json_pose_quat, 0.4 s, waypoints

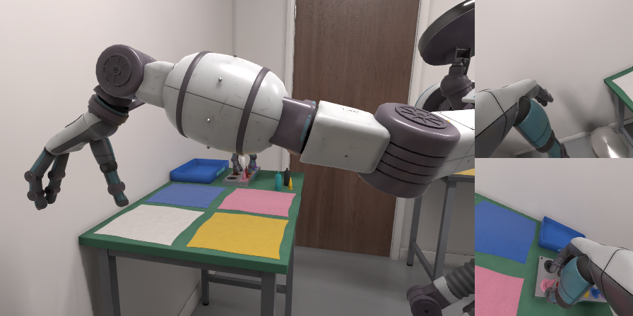R 843 -227 75, 0 1 -100, 94 -34 0, 36, tips 22 30 153, 30 86 155, 6 87 155. L 954 610 216, 0 0 -100, -98 -20 0, 119, tips 21 13 152, 30 -130 154, 6 -130 154. Base. Camera 535 1078 413, 25 -95 -21, -97 -25 0
{"right": {"position": [0.843, -0.227, 0.075], "rotation": [0.003, -0.817, -0.576, -0.001], "gripper": 0.036, "thumb": [0.022, 0.030, 0.153], "index": [0.030, 0.086, 0.155], "middle": [0.006, 0.087, 0.155]}, "left": {"position": [0.954, 0.610, 0.216], "rotation": [0.000, 0.774, -0.633, -0.001], "gripper": 0.119, "thumb": [0.021, 0.013, 0.152], "index": [0.030, -0.130, 0.154], "middle": [0.006, -0.130, 0.154]}, "base": [0.000, 0.000, 0.000]}

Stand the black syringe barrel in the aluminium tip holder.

{"right": {"position": [0.835, -0.229, 0.115], "rotation": [0.007, -0.814, -0.580, -0.003], "index": [0.030, 0.087, 0.155], "middle": [0.006, 0.086, 0.154]}}
